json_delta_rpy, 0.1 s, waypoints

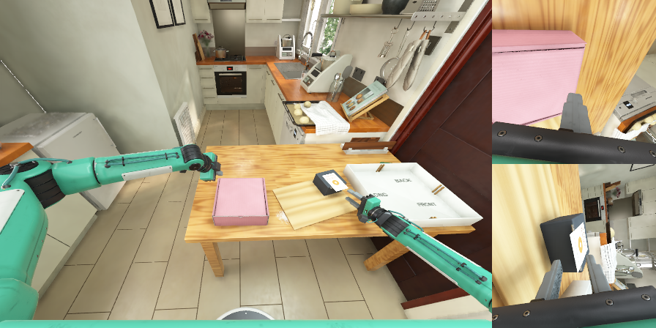R 626 -506 100, 92 30 -26, 25 7 96, 36. L 669 119 211, 45 -32 -83, 88 -2 48, 0. Base. Head 0 42. Camera 139 -1 749, 74 0 -67, 0 -100 0

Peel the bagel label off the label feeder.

{"right": {"position": {"x": -0.1, "y": 0.4, "z": -0.4}, "rotation": {"roll": 0.2, "pitch": 0.5, "yaw": 0.0}}, "left": {"position": {"x": 13.7, "y": -13.0, "z": 13.0}, "rotation": {"roll": 0.7, "pitch": 10.7, "yaw": 4.4}}, "base": {"forward": -0.1, "left": 0.1, "turn_left": 0.0}, "head": {"pan": -0.6, "tilt": 0.4}}
